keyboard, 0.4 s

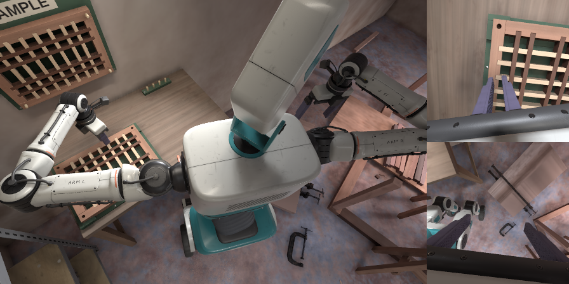R 453 690 512, 0 100 0, 97 0 24, 128. L -387 856 456, 3 100 2, 80 -1 -59, 19. Base. Camera 1729, 8 87 48, 100 -9 0

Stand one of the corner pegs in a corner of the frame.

L> d27 w72 i1 q16 l1
